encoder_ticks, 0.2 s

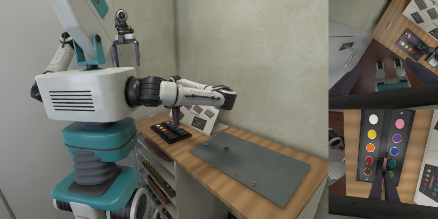R joints 62 61 -61 123 -99 101 13, 373 -264 78, 0 0 -100, 70 -71 0, 8. L joints 135 6 -99 57 -49 111 -125, 440 37 435, 0 0 -100, 0 -100 0, 128. Torso joints 351. Base. Camera -470 -430 480, 91 26 -33, 25 -97 -7
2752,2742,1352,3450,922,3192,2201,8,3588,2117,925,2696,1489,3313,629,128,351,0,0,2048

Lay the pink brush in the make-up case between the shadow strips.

2780,2631,1318,3385,888,3205,2244,0,3588,2118,926,2698,1489,3312,630,128,352,0,0,2048
